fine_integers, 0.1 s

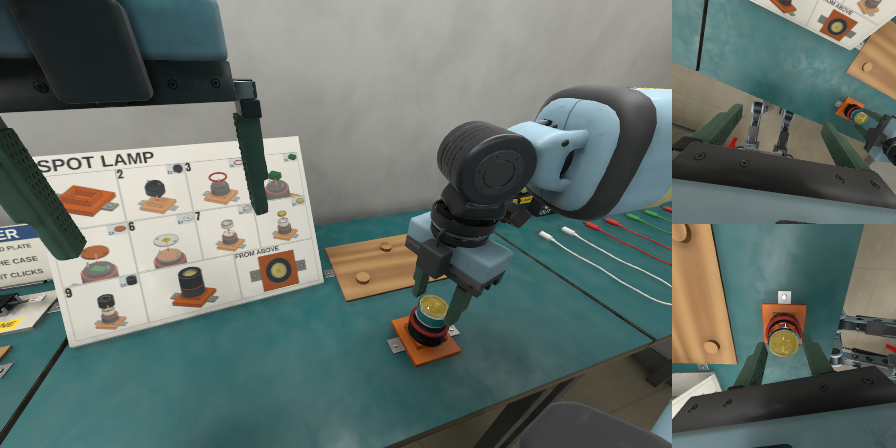R 388 -287 90, 0 1 -100, -100 -5 0, 48. L 431 -12 289, 0 0 -100, 0 -100 0, 110. Base. Camera 238 -42 378, 75 -40 -53, -47 -88 0
38782,-28682,9044,-22724,21576,43,4846,43127,-1165,28894,31412,-6,-9,11000,0,0,0

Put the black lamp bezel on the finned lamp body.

38782,-28682,9844,-22726,21576,42,7246,43127,-1165,28895,31413,-6,-8,11000,1,0,0
